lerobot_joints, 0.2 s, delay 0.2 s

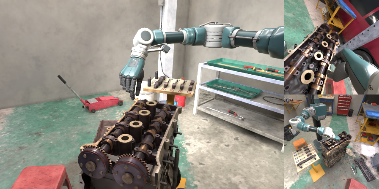R joints 90 41 -92 79 119 -64 -55, 591 -92 817, 1 0 -100, 8 100 0, 13, tips 15 27 124, 16 67 125, 6 44 74, -10 40 66, -22 39 60. Torso joints 523. Base. Camera 340 568 1102, 30 -88 -37, -95 -32 1
{"j1.pos": 90.2, "j2.pos": 41.4, "j3.pos": -91.8, "j4.pos": 79.2, "j5.pos": 119.3, "j6.pos": -64.5, "j7.pos": -54.8, "grip.pos": 14, "thumb_x.pos": 14.7, "thumb_y.pos": 27.2, "thumb_z.pos": 123.8, "index_x.pos": 15.6, "index_y.pos": 66.7, "index_z.pos": 125.4, "middle_x.pos": 6.5, "middle_y.pos": 43.9, "middle_z.pos": 73.7, "ring_x.pos": -10.1, "ring_y.pos": 39.8, "ring_z.pos": 66.1, "little_x.pos": -21.7, "little_y.pos": 38.7, "little_z.pos": 59.6, "t1.pos": 522.5, "forward.pos": 0.0, "left.pos": 0.0, "turn_left.pos": 0.0}

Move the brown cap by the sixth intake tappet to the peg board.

{"j1.pos": 86.3, "j2.pos": 33.1, "j3.pos": -91.1, "j4.pos": 70.6, "j5.pos": 119.6, "j6.pos": -64.5, "j7.pos": -60.6, "grip.pos": 14, "thumb_x.pos": 14.6, "thumb_y.pos": 27.0, "thumb_z.pos": 123.9, "index_x.pos": 15.5, "index_y.pos": 65.7, "index_z.pos": 125.3, "middle_x.pos": 6.5, "middle_y.pos": 44.0, "middle_z.pos": 73.9, "ring_x.pos": -10.2, "ring_y.pos": 39.8, "ring_z.pos": 66.0, "little_x.pos": -21.4, "little_y.pos": 38.7, "little_z.pos": 59.7, "t1.pos": 524.4, "forward.pos": -0.2, "left.pos": 0.1, "turn_left.pos": 0.0}
